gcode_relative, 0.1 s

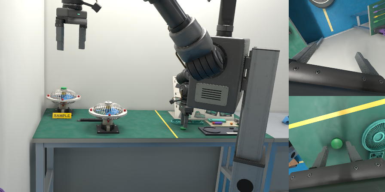R 269 -418 834, 0 0 -100, 54 -84 0, 50. L 496 392 1293, 0 0 -100, 0 100 0, 110. Base. Camera -112 1248 1368, 35 -91 -22, -92 -38 7

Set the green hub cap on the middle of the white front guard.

T1 G91 G1 X0.9 Y0.5 Z-5.2
